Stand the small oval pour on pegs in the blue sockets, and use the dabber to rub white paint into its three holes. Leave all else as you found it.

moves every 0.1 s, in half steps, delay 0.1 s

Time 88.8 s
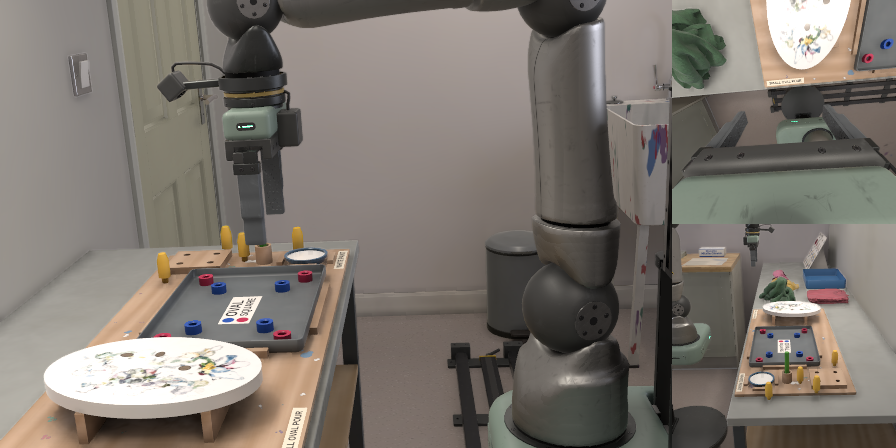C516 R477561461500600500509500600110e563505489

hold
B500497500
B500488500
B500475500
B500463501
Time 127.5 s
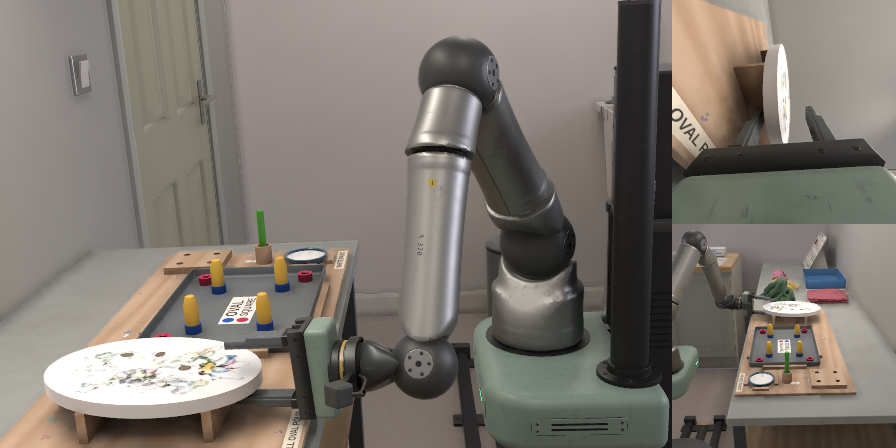C516 R461609477403507523493400502060e536529509

R500500500500500500460
R500500500500500500479
hold
hold
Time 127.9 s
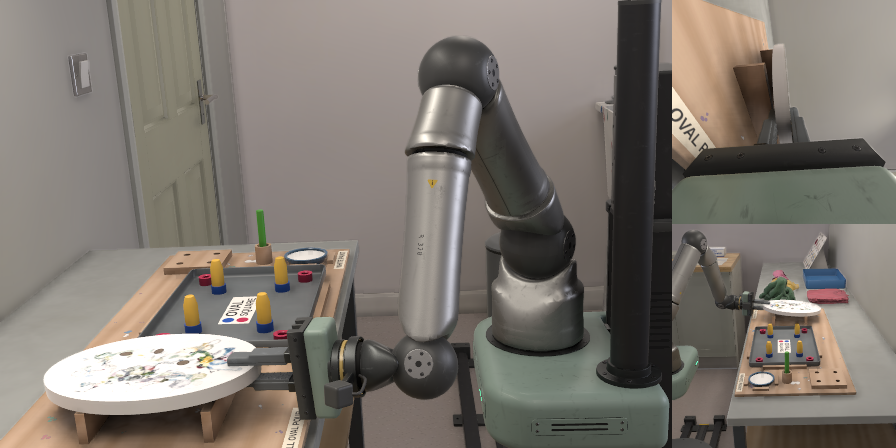C516 R461609477403507523493400502017e536529509

R500498500500500500500
R500482500500502500500
R500464500500504502500
R499450506501506506500
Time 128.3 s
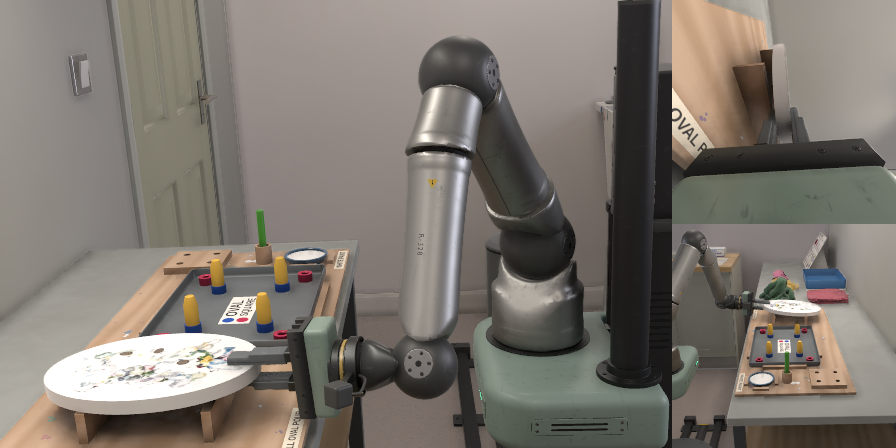C516 R461608477403507524493400501017e537528510

R497448512503512508500
R493464531503522508500
R490486545502530504500
R487498557500534502500
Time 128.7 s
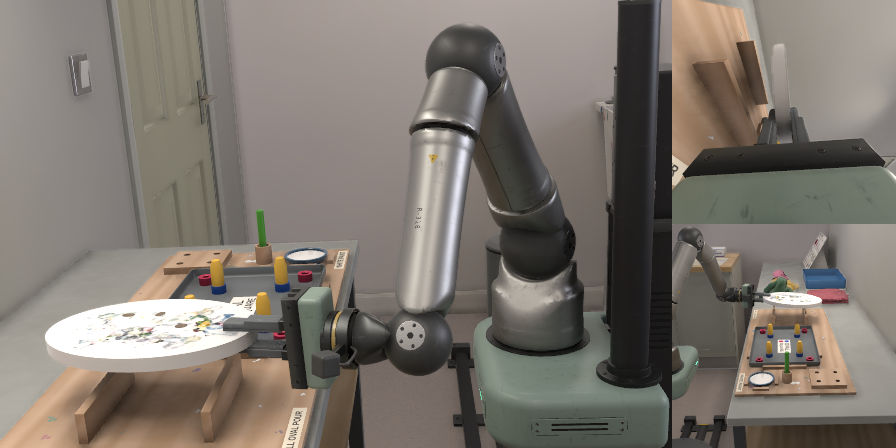C516 R460598480406503533497400501017e539526512

R488500559500536502500
R490502559502538502500
R490502559502536502500
R490502559500536502500
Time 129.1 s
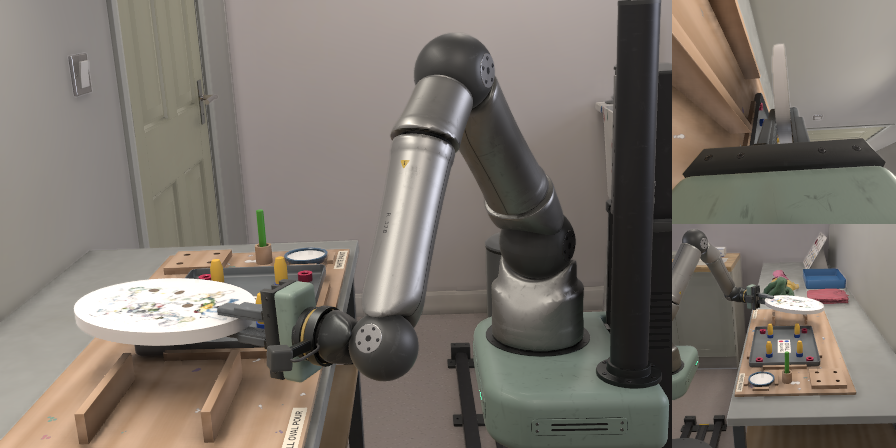C516 R458598493419503558498400501017e535528511

R490502559500538502500
R492502559502538502500
R491502557502536500500
R491500557500536500500
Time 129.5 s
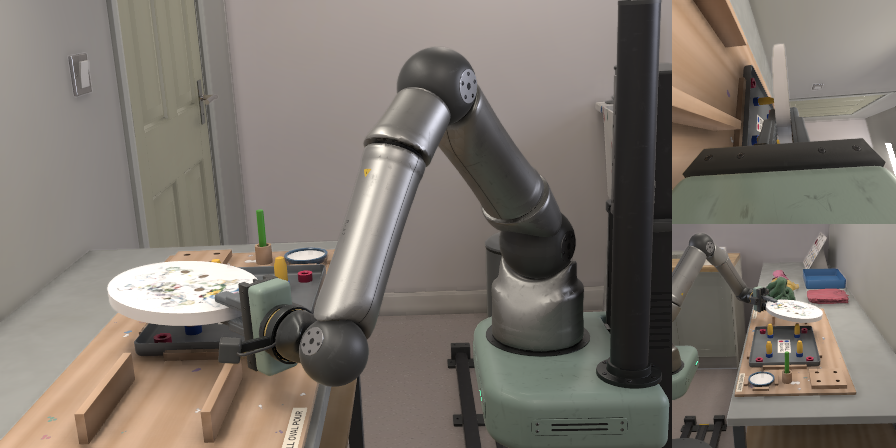C516 R455599506439502579499400502017e529532510

R491500557500536502500
R493502557502536502500e477522494
R493502555504536502500e486526481
R493500553502536502500e490528477
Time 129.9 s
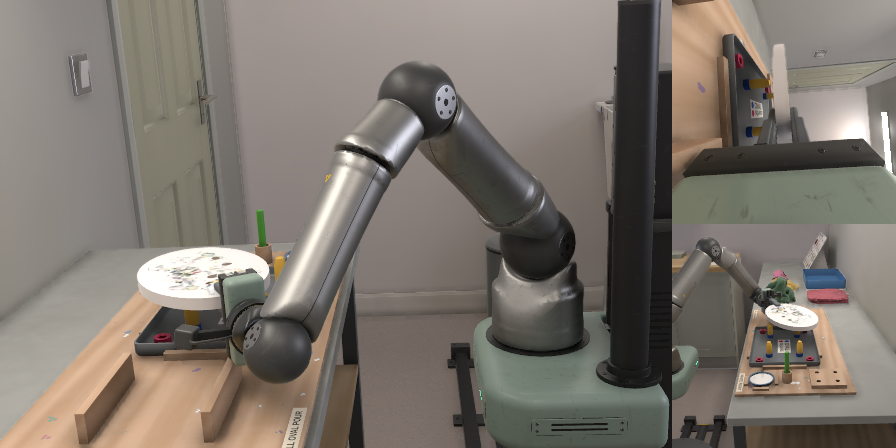C516 R453599519464503593499400503017e523536510

R493500553502536500500e488530477
R493500549502534500500e482532482
R494502543502532502500e481530486
R496504537502526500500e485528485
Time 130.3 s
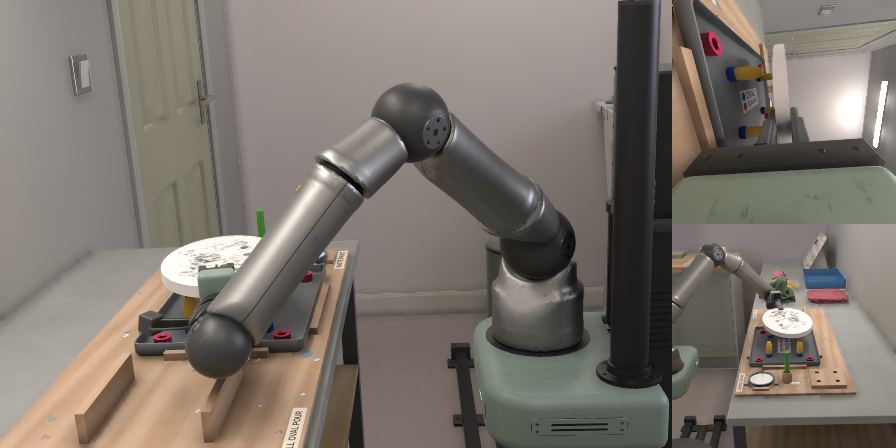C516 R452599531492502600500400502017e520543506

R497506528502518500500e489526487
R498512516502510500500e489522491
R499518510502506500500e489518495
R498520504502504500500e489516495
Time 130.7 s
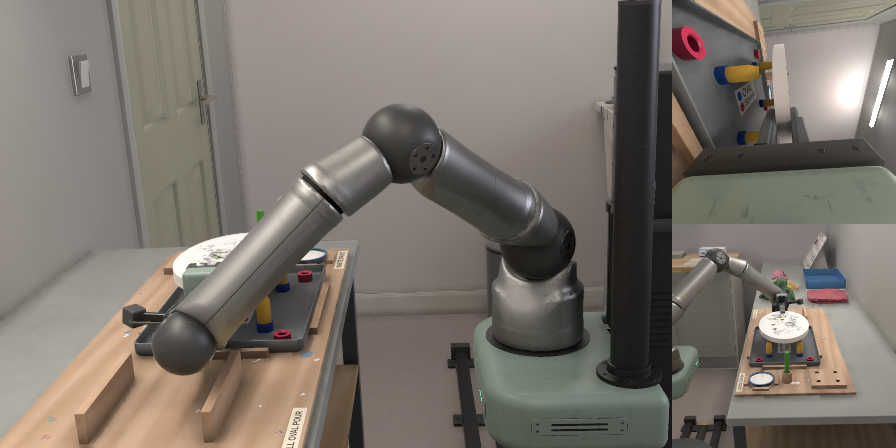C516 R451601537507502600500400502017e517548504

R500516502e494512497
R500508500e498506498
R500502500e500502498
hold
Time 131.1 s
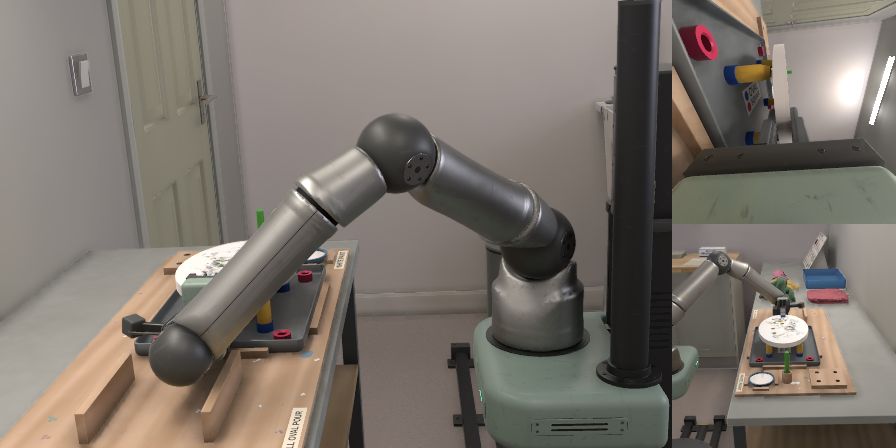C516 R451605538509502600500400502017e515551503

hold
R500500500500500500523
hold
hold
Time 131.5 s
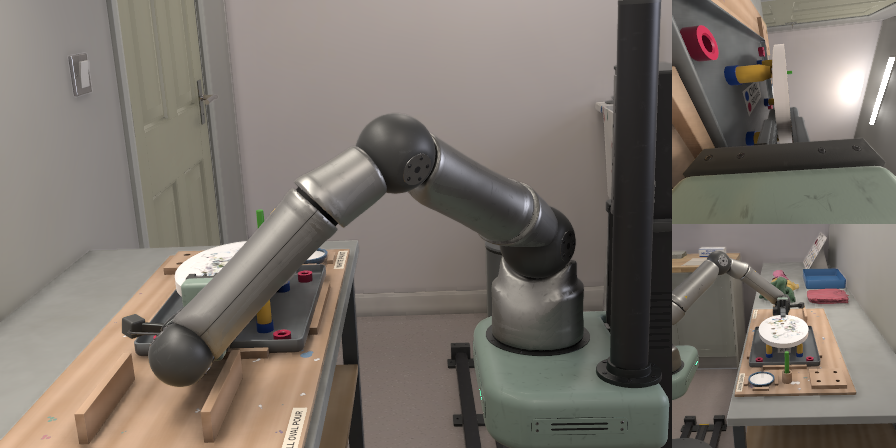C516 R451605538509502600500400502018e515551503

hold
R500500496
R498500482
R497500466e506520479
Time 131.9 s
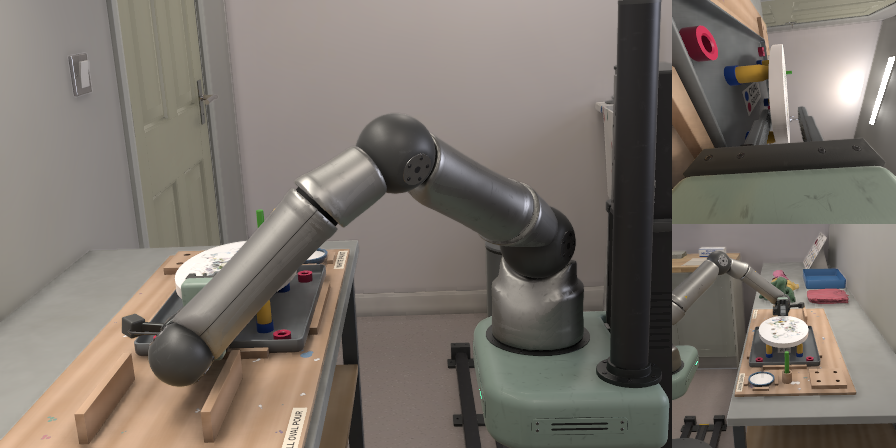C516 R451605538509502600500400502040e515551503

R495498448e513530467
R494490438498500500500e514532462
R496470454490500501500e520504478
R500448480480500502500e523464506
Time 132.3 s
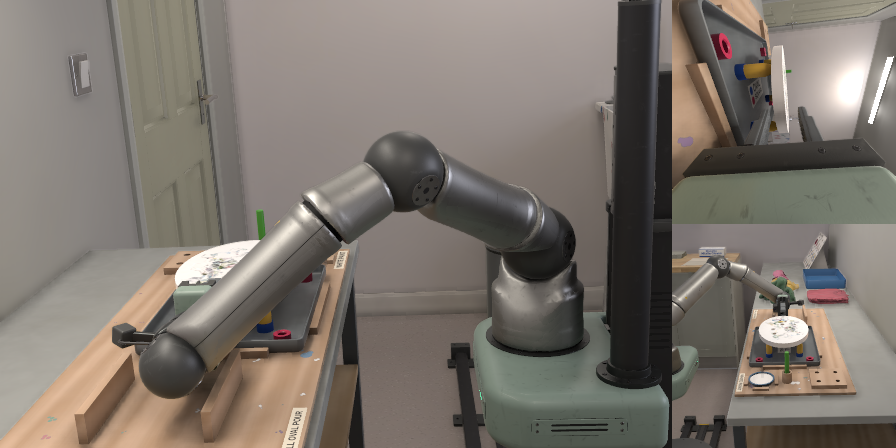C516 R450604527509503600500400503040e517556497

R501436508472500503500
R501438532466500503500
R506460562462500504500
R508484584462500504500
